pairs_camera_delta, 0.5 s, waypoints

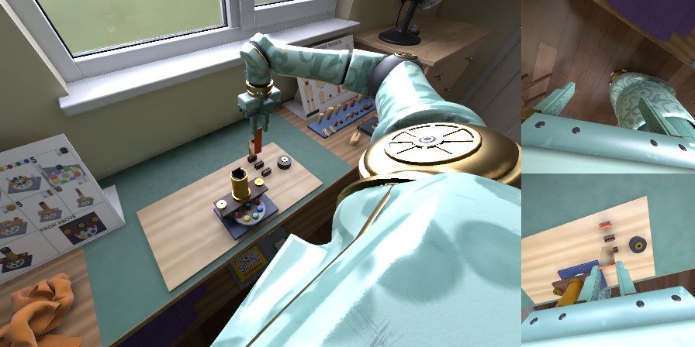R -3 -137 639, 0 65 76, 83 -42 36, 27. L -308 589 357, 0 65 76, 61 -60 52, 110. Base. Head -52 49. Camera 1327, 0 -65 -76

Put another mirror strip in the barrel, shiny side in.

R: position x=-40 y=+20 z=-148 rotation rx=-1.2 ry=+22.9 rz=+26.5 grip=-8 | L: position x=+0 y=+0 z=+0 | base forward=+0 left=+0 turn_left=+0.0
